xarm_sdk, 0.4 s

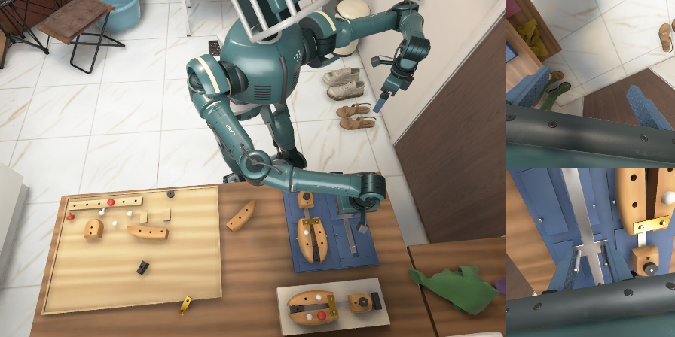R 568 -14 880, -1 0 -100, -44 -90 1, 40. L 318 322 981, -1 0 -100, -39 92 0, 110. Base. Camera 665 -434 1756, -39 25 -89, 51 86 2
right.set_servo_cartesian([568.0, -14.0, 879.7, 179.6, 0.7, -25.9])
right.set_gripper_position(306)
left.set_servo_cartesian([317.5, 321.8, 980.7, 179.9, -0.4, -157.1])
left.set_gripper_position(850)
base.move(0.0, 0.0, 0.0)

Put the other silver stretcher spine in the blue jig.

right.set_servo_cartesian([581.1, 16.2, 827.6, 179.9, 0.6, -25.8])
right.set_gripper_position(0)
left.set_servo_cartesian([317.5, 321.6, 980.7, 180.0, -0.4, -157.1])
base.move(-0.1, -0.2, 0.0)
